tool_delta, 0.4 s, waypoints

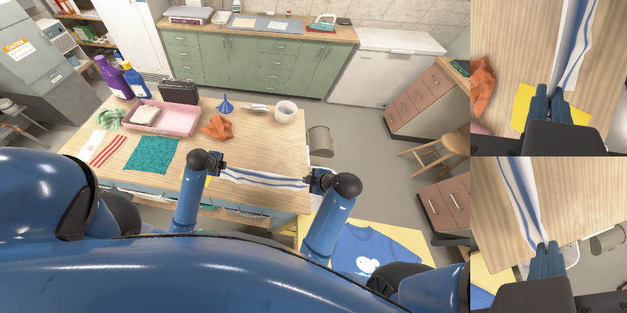R 308 625 269, -5 89 45, 19 -44 88, 2. L -57 625 341, 26 88 39, -18 44 -88, 8. Base. Camera 798, 0 85 53, 100 0 0

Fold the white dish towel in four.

R499449497508511502498 L499550495492515498498 B500500500
